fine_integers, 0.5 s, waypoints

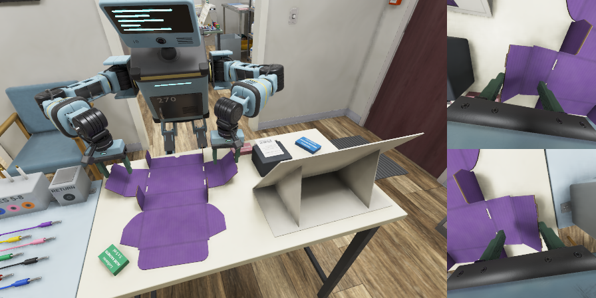R 584 -208 69, 1 7 -100, 0 -100 -7, 70. L 587 181 68, -1 -6 -100, 0 -100 6, 70. Base. Camera 1202 92 618, -77 10 -62, 15 99 -2
58419,-20752,6919,-30670,-71,-140,7008,58692,18127,6809,30818,-65,-102,6986,0,0,0

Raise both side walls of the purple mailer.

58362,-13420,11210,-30254,-52,-63,4968,58646,10862,11140,30456,-97,-48,5042,1,-12,-3
